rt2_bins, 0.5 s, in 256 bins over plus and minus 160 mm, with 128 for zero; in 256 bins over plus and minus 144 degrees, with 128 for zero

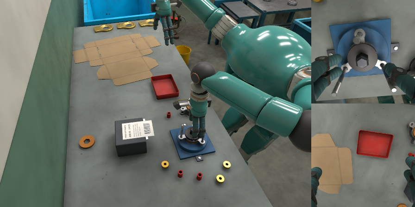R 400 -258 272, 0 0 -100, 0 100 0, 126, tips 0 -75 146, 12 74 147, -12 74 147. L 445 125 93, 1 1 -100, -32 -95 -1, 66, tips 0 42 145, 12 -41 147, -12 -42 147. Base. Camera 772 549 715, -27 -66 -70, -92 40 -1

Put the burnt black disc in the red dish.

0 128 128 128 128 128 128 0 128 128 128 128 128 128 128 128 128 128 128 101 128 128 128 141 128 123 128 128 132 128 128 131 128 128 128 128
